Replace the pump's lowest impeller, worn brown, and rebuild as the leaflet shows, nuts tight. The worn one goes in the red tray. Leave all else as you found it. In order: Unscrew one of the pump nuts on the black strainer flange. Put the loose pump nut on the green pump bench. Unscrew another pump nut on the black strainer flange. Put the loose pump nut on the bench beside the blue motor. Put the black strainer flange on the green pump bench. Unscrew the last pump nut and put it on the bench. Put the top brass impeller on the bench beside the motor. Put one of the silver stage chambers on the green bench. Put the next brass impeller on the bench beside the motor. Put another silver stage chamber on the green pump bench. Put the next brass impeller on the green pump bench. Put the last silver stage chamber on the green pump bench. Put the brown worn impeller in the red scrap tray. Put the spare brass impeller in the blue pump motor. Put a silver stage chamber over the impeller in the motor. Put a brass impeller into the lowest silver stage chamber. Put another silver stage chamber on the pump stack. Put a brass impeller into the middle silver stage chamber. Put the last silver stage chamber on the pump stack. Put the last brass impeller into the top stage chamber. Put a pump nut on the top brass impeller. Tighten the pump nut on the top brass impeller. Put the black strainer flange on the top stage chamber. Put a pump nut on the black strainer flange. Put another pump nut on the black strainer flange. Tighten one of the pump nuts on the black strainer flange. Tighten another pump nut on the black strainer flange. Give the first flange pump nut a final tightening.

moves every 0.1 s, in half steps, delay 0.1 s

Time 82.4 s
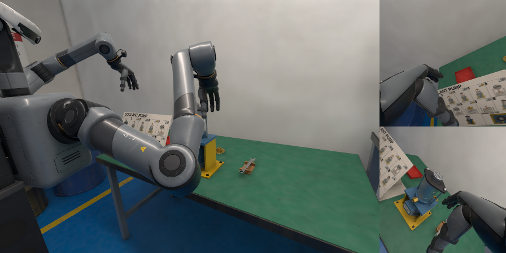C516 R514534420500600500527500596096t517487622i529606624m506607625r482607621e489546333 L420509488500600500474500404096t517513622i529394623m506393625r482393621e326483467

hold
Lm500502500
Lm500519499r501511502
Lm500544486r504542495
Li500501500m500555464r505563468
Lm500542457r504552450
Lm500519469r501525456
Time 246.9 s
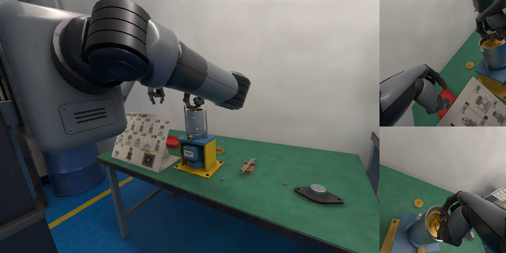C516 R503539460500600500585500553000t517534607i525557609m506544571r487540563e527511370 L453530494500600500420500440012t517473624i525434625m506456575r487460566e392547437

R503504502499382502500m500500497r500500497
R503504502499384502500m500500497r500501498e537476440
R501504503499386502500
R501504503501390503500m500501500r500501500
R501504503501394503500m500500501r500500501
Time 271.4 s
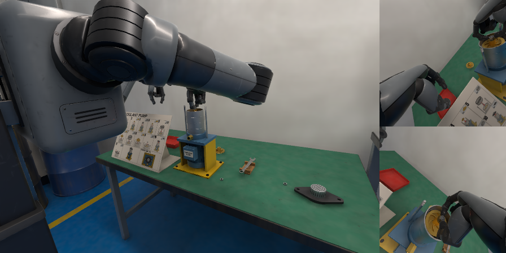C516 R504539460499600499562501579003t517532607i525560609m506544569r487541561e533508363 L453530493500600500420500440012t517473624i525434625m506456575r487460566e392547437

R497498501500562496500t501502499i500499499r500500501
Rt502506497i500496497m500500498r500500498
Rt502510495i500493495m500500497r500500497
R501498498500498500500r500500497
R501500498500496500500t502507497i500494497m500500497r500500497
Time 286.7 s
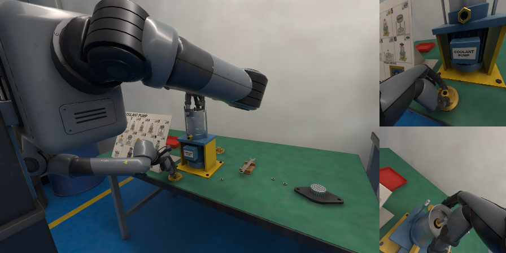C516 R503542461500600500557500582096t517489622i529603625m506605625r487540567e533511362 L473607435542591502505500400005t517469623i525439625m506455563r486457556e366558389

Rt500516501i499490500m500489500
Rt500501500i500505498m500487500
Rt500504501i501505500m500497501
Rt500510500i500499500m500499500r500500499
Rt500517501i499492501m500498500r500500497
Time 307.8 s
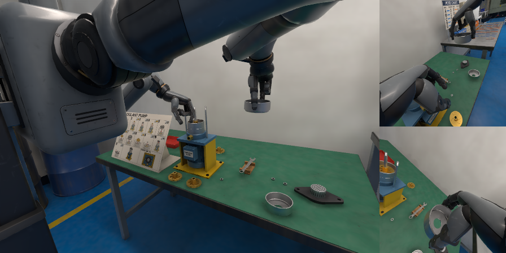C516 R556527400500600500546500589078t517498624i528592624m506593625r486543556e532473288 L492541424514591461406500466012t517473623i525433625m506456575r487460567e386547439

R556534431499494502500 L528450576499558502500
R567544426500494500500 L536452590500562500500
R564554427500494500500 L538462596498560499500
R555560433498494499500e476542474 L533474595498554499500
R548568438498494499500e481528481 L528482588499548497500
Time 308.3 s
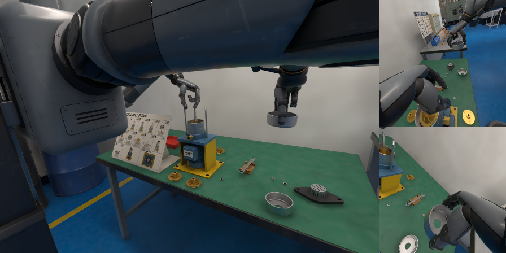C516 R570537383500600501542500591078t517498624i528592624m506593625r486543556e526490278 L499530445493591459401499516012t517473623i525433625m506456575r487460567e402530454

R543576444498494499500 L521490569501536498500
R542584451500494500500 L516496547500524500500
R536588456500494500500 L509500524500512500500
R529592464500496500500
R522596471500496500500
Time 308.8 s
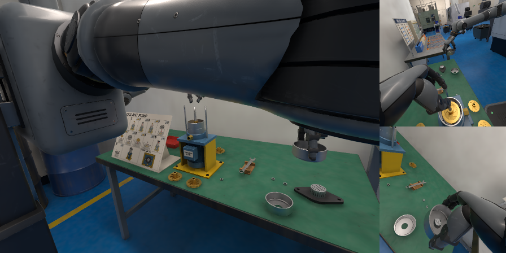C516 R583559368500600500536500593078t517498624i528592624m506593625r486543556e522499275 L504528461481591462411500545012t517473623i525433625m506456575r487460567e416514457

R519598477500494500500
R516600482501494498500
R513602487501496498500
R508600491498496499500
R503592495498496499500
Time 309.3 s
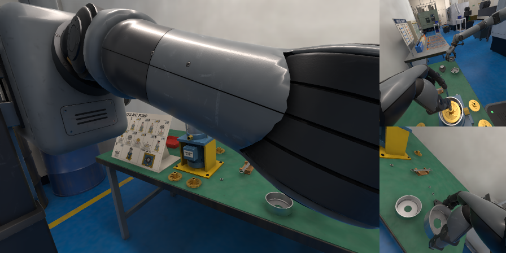C516 R588588362500600500532500595078t517498624i528592624m506593625r486543556e522512279 L504528461482591463410500545012t517473623i525433625m506456575r487460567e416515458

R501570498501496498500
R500546500
R497522501
R497504501
hold
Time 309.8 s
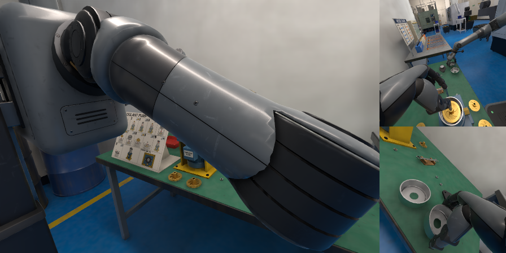C516 R589605361500600500529500596078t517498624i528592624m506593625r486543556e521522285 L504528461482591463410500544012t517473623i525433625m506456575r487460567e416515458

hold
hold
hold
R500502500 L498526499
R498506499499500497500 L498556499
R497508501499500494500 L497578501
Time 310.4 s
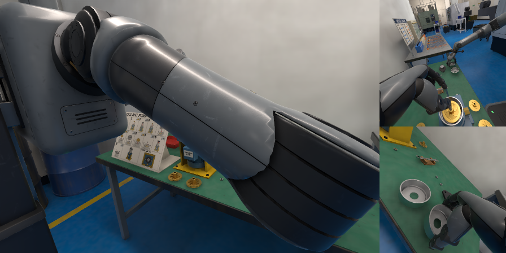C516 R589605361500600500529500596078t517498624i528592624m506593625r486543556e521522285 L504530461482591463410500544012t517473623i525433625m506456575r487460567e416515457

R497508501 L497582501
R497508501499500497500 L497572501
R499508502498500496500 L500554500
L500538500
R498502499 L500528500
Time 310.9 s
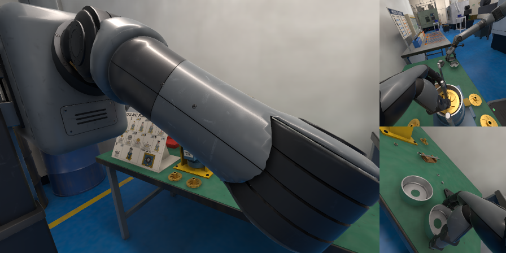C516 R588608361504600499529500596078t517498624i528592624m506593625r486543556e521524285 L504549461482591462410500545012t517473623i525433625m506456575r487460567e414523454

L500516500
L500506500
hold
Lt500498500i500504499
Lt500496500i500507499
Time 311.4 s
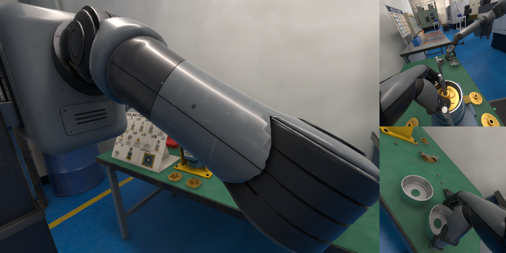C516 R588608361504600499529500596078t517498624i528592624m506593625r486543556e521524285 L504553461482591463410500545012t517473623i525433625m506456575r487460567e414524453

L500498500t500496500
Lt500499500i500504500
Lt500499500i500501500
Lt501493498i500505498m500500498r500500499
Lt501488497i499510497m500500497r500500497
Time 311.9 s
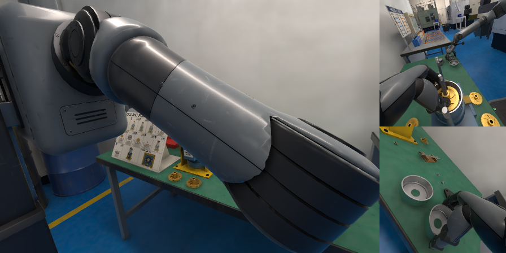C516 R588608361504600499529500596078t517498624i528592624m506593625r486543556e521524285 L504553461482591463410500544008t517472624i525439625m506456575r487460567e414524453

Lt501487496i499511496
Lt501487496i499511496m500500497r500500497
Li499512496m500500497r500500497
Lm500500497r500500497
Lt503487497m500500497r500500497
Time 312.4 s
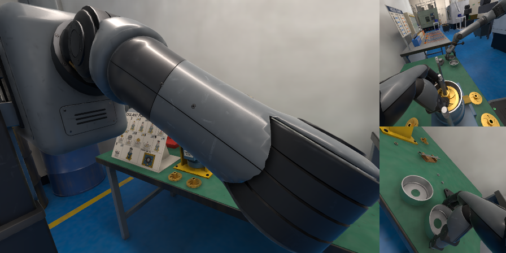C516 R588608361504600499529500596078t517498624i528592624m506593625r486543556e521524285 L504553461482591463410500544005t516470623i525440624m506456570r487459562e414524453

hold
Lm500500497r500499497
hold
Lm500500497r500499498
hold
Lm500499498r500499499
hold
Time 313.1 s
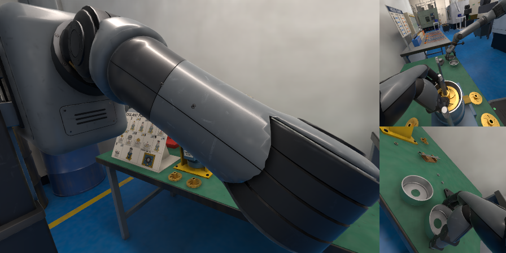C516 R588608361504600499529500596078t517498624i528592624m506593625r486543556e521524285 L504553461482591463410500544005t516470623i525440625m506456564r487458557e414524453

R500498500500500500500
hold
L500500500
hold
R500498500
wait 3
Rt501511501i499491501 L500496500
R500502500t500505501i500496501m500498500 L500474500
R500504500t500499500i500501500m500501500 L500448500
L500428500
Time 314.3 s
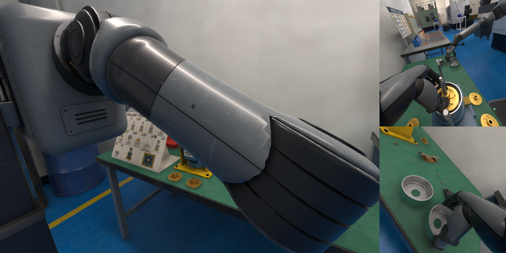C516 R588608361504600499529500596079t517497624i528592625m506593625r486543556e520523285 L504549461482591463410500544006t516470623i525440625m506455564r486457557e414523454

Rt500499500i500502500m500502500 L500422500t504487496i499512495
Rt500498500i500502500m500502500 L500418500
Rt500497500i500503500m500504500 L502420497500498500500
Rt500492499i501510500m500510500r500498504 L504426482500492500500
R500496500t500494499r500497506 L505440461500482500500
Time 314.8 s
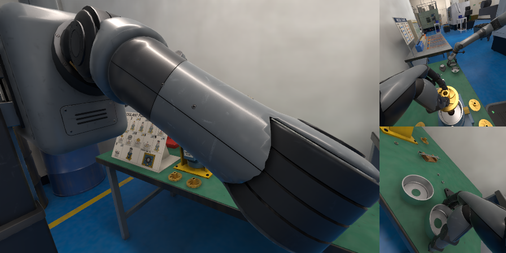C516 R588608361504600499530500596087t517494623i528596625m506597625r486543556e520524285 L504529460482591463410500543005t516469623i525440624m506455564r486457557e416516457

R500476500r500498507 L511470432500470500500
R500450500r500499506 L516500409500462500500
R498430499r500500504 L517522400500458500500
R497416501500502500500r500500503 L515536403500454500500
R495406504499504502500 L513550410498454499500
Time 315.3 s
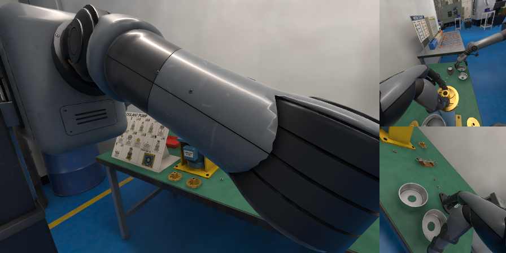C516 R588597361505600499530500595096t517488622i529604624m506605625r487540565e521519282 L509526439495591460401500512005t516469623i525440624m506455564r486457557e411525454

R493398507501506503500 L513562417498454499500
R487396513502506501500 L512576427500454500500
R481398519500506500500 L508584437500456500500
R477400526499506502500 L506590448500458500500
R474402531501506503500 L504596455500462500500
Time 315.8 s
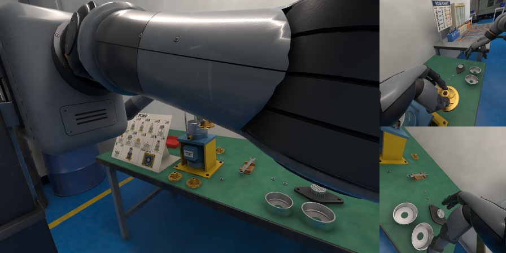C516 R585569365504600499535500594096t517488622i529604624m506605625r487540567e521504275 L512545419512591461405500470005t517469623i525440624m506455564r486457557e403541443

R467408538501506503500 L504600463500464500500
R460414546499506502500 L504602470501464498500
R456420553500506500500 L503604476501466498500
R452428560500506500500 L500606481500470500500
R446438565499506502500e525460525 L499608486502472501500e482524449
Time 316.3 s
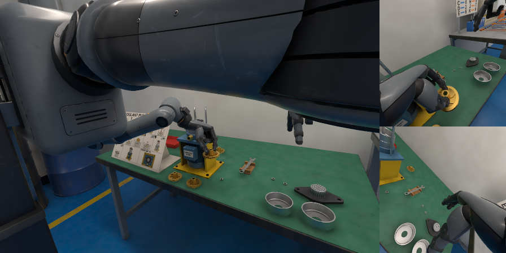C516 R574545377503600499541500591096t517488622i529604624m506605625r487540567e523496275 L514572410525591466420500440005t517469623i525440624m506455564r486457557e396553427

R443446570501506503500e531450530 L499608490502472501500e488512474
R438456575502506501500e531442538 L499602494501472498500e493508477
R437464576502506501500e531440545 L498594499501476498500e497512467
R442472568e532482548 L498568499500484500500e500510469
R448480562502504501500e534534549 L498544499500490500500e501506479
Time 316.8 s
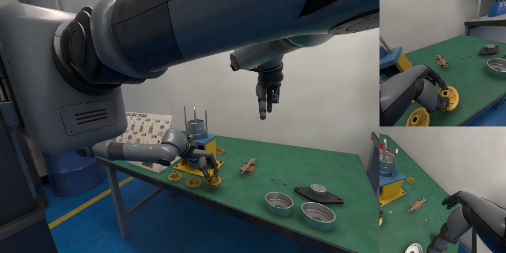C516 R558533397502600499546500589096t517488622i529604624m506605625r487540567e531482285 L514599408532591474436500423005t517469623i525440624m506455564r486457557e394557417

R445486567502504501500 L500528500500492500500e501502487
R440490576500504500500 L500514500
R433492583500504500500
R429492585502504501500
R428492583503504499500
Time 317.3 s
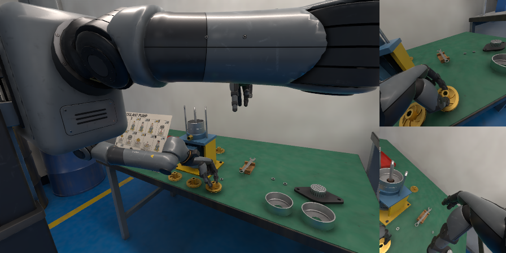C516 R541530416501600499549501587096t517488622i529604624m506605625r487540567e541496304 L515604408533591475440500420005t517469623i525440624m506455564r486457557e394558413

R429494581501504498500 Lt505488497
R432496580500504500500
R431496582502504501500
R431496582502504501500e490506609
R432494580500504500500e486492604
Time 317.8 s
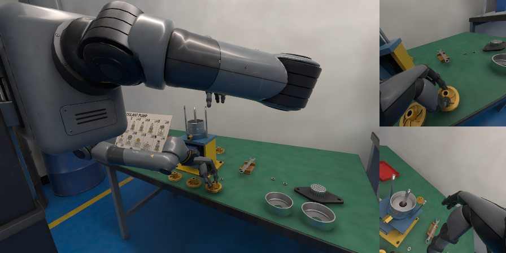C516 R522528439500600499553500585096t517488622i529604624m506605625r487540567e543506335 L515604408533591475440500420006t518470624i525440624m506455564r486457557e394558413

R433494579501504498500e479490600 Lt502487497
R435496575503504499500e470492594
R443496566
R458496549502502501500
R475498529
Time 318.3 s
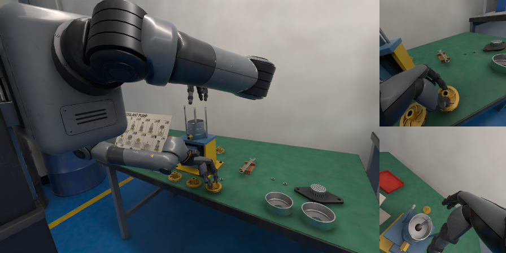C516 R505527459500600499556500583096t517488622i529604624m506605625r487540567e536504361 L514604408533591475440500420006t518470624i525440624m506455564r486457557e394558413

R489498510
R497498501
hold
hold
hold
hold
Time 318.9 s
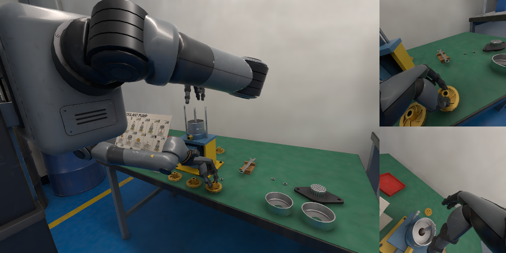C516 R503527461500600500556500583096t517488622i529604624m506605625r487540567e534504365 L515604408533591475440500420006t518470624i525440624m506455564r486457557e394558413

hold
R498522499 L500504500
R497548501 L500510500
R499566502 L500510500
R500574500 L500510500
R501576498 L500510500
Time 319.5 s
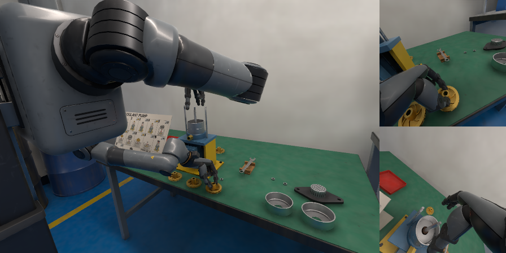C516 R503536462500600500556500583096t517488622i529604624m506605625r487540567e533508364 L515606408533591475440500420006t518470624i525440624m506455564r486457557e394558413

R500570500e496524488 L498510499
R500554500e498516492
R500540500e497514493
R500530500e496512495
R500522500e498508496
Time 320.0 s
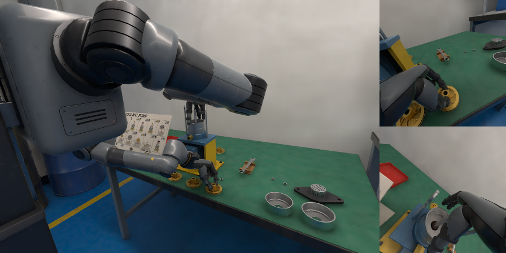C516 R503552461500600500556500583096t517488622i529604624m506605625r487540567e532514361 L515607408533591475440500420006t518469624i525440624m506455564r486457557e394558413

R500512500 Lt501488496i499512496
R500504500
hold
Rt500505501i499492501m500495500
Rt500511501i499486501m500489500
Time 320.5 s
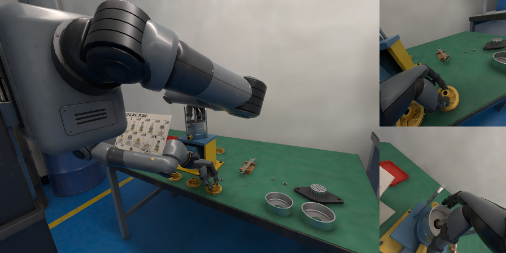C516 R503556461500600500556500583096t517488622i529604624m506605625r487540567e532515361 L515607408533591475440500420005t517469623i525439624m506455564r486457557e394558413

Ri499487500m500488500
Rt500509501i499489500m500488500
Rt500502501i500501500m500501500
Rt500507502i500499501m500501500r500500499
Rt500513502i500496501m500499500r500500497
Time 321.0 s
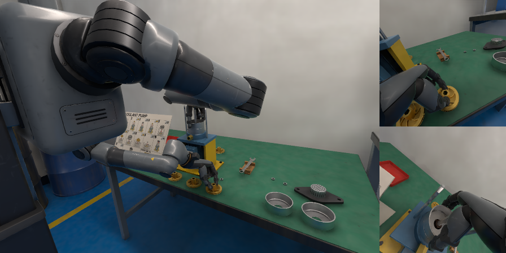C516 R503556461500600500556500583081t517495623i528592625m506593625r487540567e532515361 L515607408533591475440500420005t517469623i525439625m506455564r486457557e394558413

Rt500516502i500494501m500495500
Rt500514501i500493500r500500497
R503500502r500500497
Rr500500497
Rr500500497
Rr500500497
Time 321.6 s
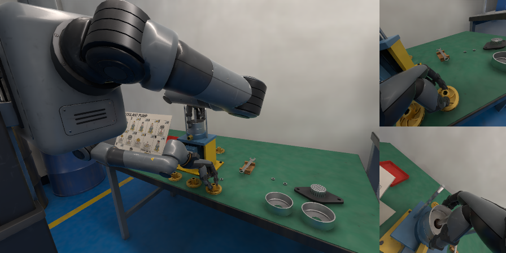C516 R502555461500600500556500583078t517498624i528592625m506593625r487540562e532515361 L515607408533591475440500420005t517469623i525439625m506455564r486457557e394558413

hold
Rr500501498
hold
hold
Rr500501499
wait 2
R502474501
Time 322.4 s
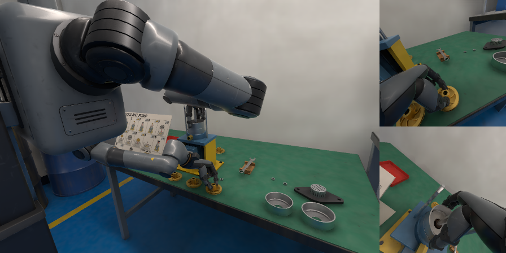C516 R502555461500600500556500583078t517498624i528592625m506593625r487542557e532515361 L515607408533591475440500420005t517469623i525439625m506455564r486457557e394558413

R502448501 L499506502t501491498i499510497
R502428501 Lt501497499i500503499
R500420500 Lt500501500i500499500
R500416500 Li500498500
R500420500e508460514 Lt500502500i500498500
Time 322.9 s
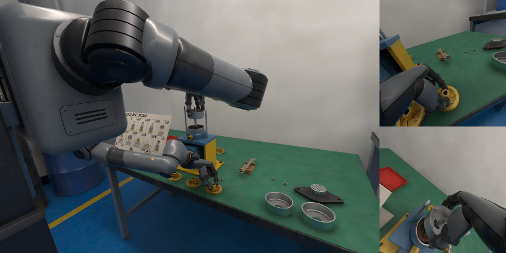C516 R503540461500600500556500583078t516499624i528592625m506593625r487542557e533511362 L515607408533591475440500420007t517470623i525438625m506455564r486457557e394558413

R505422496500496500500 Lt500502500i500498500
R513428487500488500500 L500500500t500503500i500498500
R538450465500482500500 L500478500
R563476443500478500500 L499448497t499502500
R576496429499474502500t502512501m500495500r500501499 L494424487t499500500i500499500m500501504r500501504e495498509
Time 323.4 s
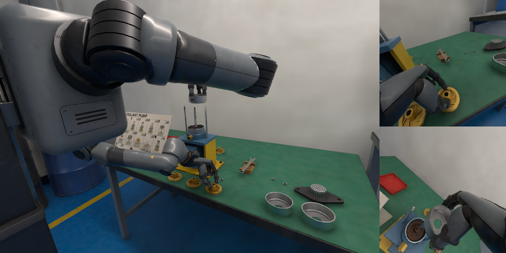C516 R509523456500600500548500588078t516499624i528592625m506593625r487542557e537503360 L514604408533591475440500420011t517473623i525436625m506455564r486457557e394558413

R579504429499472502500 L489408479500502500500i500499500m500502507r500502506e496498510
R575508431500472500500 L488396481500510500500i500499500m500502508r500502507e502490534
R574514433500470500500 L488392488500520500500i500499500m500500506r500501505e510478560
R573520434497470501500 L495392497502532501500m500499504r500500504e516472566
R575526436497468501500 L499392506501540503500t500501500e521468565
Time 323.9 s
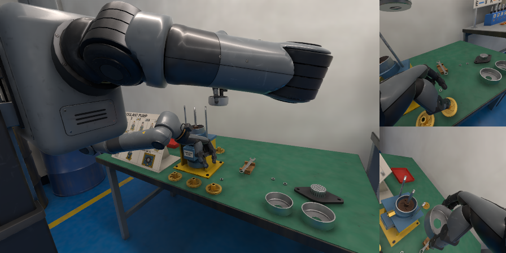C516 R530526437500600500522500597078t517499624i528592625m506593625r486543556e544502331 L512577404531591472432500427011t517473623i525434625m506457573r487460565e394556420

R573534434500466500500 L500392519499546502500m500500502e523462570
R569540437500466500500 L498392529499550502500m500500501
R564548441500466500500 L497396543500552500500
R564556445500464500500 L496404556500552500500
R559564449499464502500 L495412570499554502500
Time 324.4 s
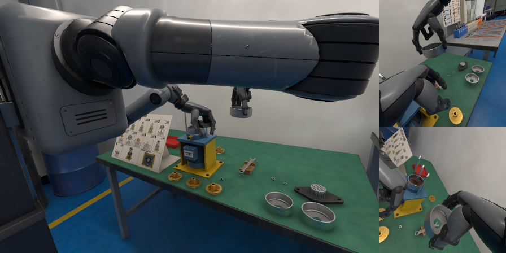C516 R549537420500600501490499600078t517499624i528592625m506593625r486543556e542498310 L511550411515591462407500463012t516474623i525434625m506456575r487459566e399545439

R553570452500464500500 L493422580497554501500
R547578458498464499500 L491434591497552501500
R542584462498464499500 L490446597500550500500
R536588468500464500500 L488456603498546499500
R531590472500464500500 L489466606498544499500
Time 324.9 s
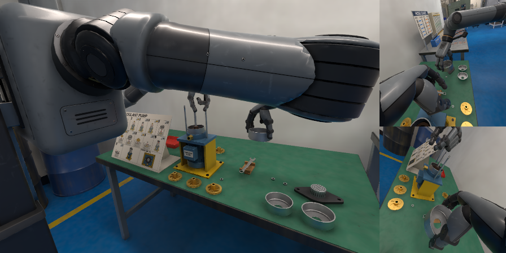C516 R563559409500600500458500591078t517499624i528592625m506593625r486543556e540504307 L508532434495591460401500511012t516474623i525434625m506456575r487459566e404528455

R525594478498466499500e497538536 L488478603500540500500
R520596482499468497500e497536540 L488486596500536500500
R516596486501470498500e495538546 L489492575500528500500
R511596490500470500500e493540554 L492494551500518500500
R509592494500472500500e489538559 L496496526
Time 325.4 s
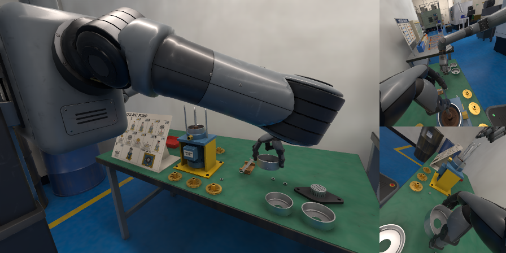C516 R569586403499600500432499574078t517499624i528592625m506593625r486543556e539516317 L504528459483591462410500543012t516474623i525434625m506456575r487459566e412514460

R505586496499476497500e488532558 L498498508502502501500
R501566498499482497500t500512501i499492501e489522549 L498500499
R500544500501488498500e491514537
R500520500501494498500
hold
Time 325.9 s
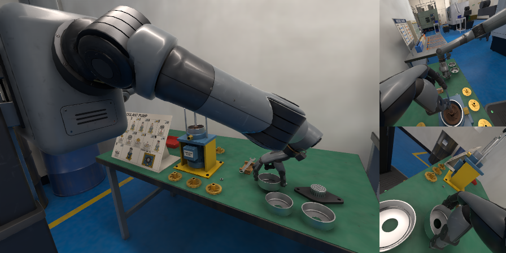C516 R570605403499600500420499560078t517499624i528592625m506593625r486543556e536523332 L504528461481591463410500545012t516474623i525434625m506456575r487459566e414511460

hold
R499504497502502497500 L498526499
R498510496508500495500 L501554498
R498512496508500495500 L500574500
R499510497508500495500 L500582500
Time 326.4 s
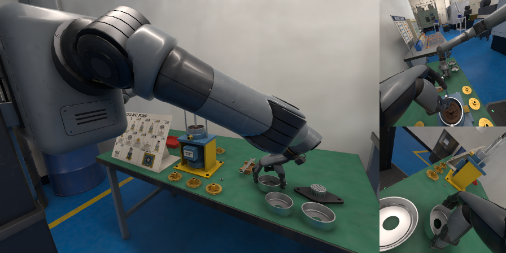C516 R569607402502600503420500560078t517499624i528592625m506593625r486543556e535524330 L504535461481591463410500545012t516474623i525434625m506456575r487459566e413514459

L498586499
R500498500503500499500 L498580499
L497566501
L497548501
R498498499 L500534500
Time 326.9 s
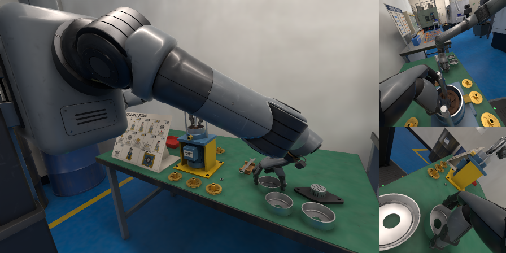C516 R570608402504600506420499560078t517499624i528592625m506593625r486543556e535525328 L504556461481591463411500545012t516474623i525434625m506456575r487459566e412522456

L498526499
L498514499
hold
hold
Lt500498500i500502500
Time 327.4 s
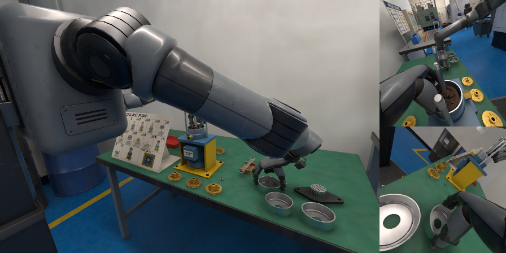C516 R570608402504600506420499560078t517499624i528592625m506593625r486543556e535525328 L504561461482591463410500544012t517474623i525434625m506456575r487459566e412523455

Lt500496500i500504500
hold
Lt500496500i500504500
Lt500501500i500504500
Li500504500
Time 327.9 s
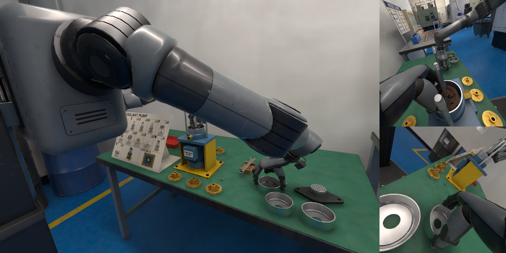C516 R569608402504600506420499560078t517499624i528592625m506593625r486543556e535525328 L504560461481591463410500544008t517471623i525438625m506456575r487459566e412523455

Lt500497499i500502499
Lt501491498i500506497m500500498r500500498
Lt501486497i499510496m500500497r500500497
Li499511496m500500497
Lt501492498i500507498m500500497r500500497
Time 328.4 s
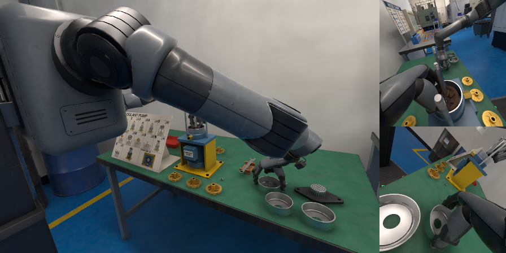C516 R569608402504600506420499560078t517499624i528592625m506593625r486543556e535525328 L504561461481591463410500544006t517470623i525440624m506456573r487459564e412523455

Lt501496499i500504499m500500497r500500497
Lm500500497
Lm500500497r500500497
Lm500500497r500499498
hold
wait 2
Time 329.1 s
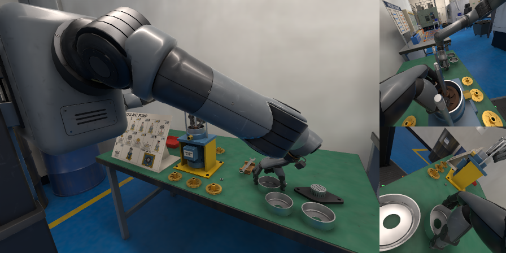C516 R570608402504600506420499560078t517499624i528592625m506593625r486543556e535525328 L504560461481591463410500544006t517471623i525440624m506456567r487459559e412523455

R500500500
R500502500
R500502500
R500498500
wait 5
Rt501505501i500496501m500497500 L500476500
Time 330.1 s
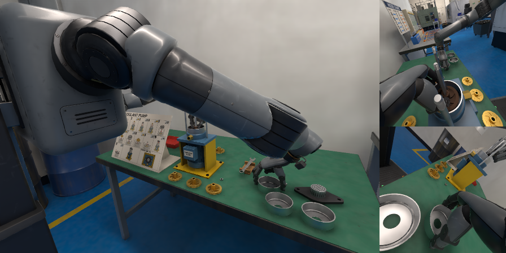C516 R570608402504600506420499560078t517499624i528592625m506593625r486543556e535526329 L504560461482591463410500544006t517471623i525440624m506456567r487459559e412523455

Rt499500500i500499500m500499500 L500452500
Rt500499500i500501500m500501500 L500436500t501494499r500499499
R498500499t500499500i500502500m500502500 L498430499t501493498i499506498m500499498
Rt500498500i500503500m500503500 L498426499t501495499i499504499m500499499
Rt500498500i500503500m500503500 L501426498t502494499i500505498
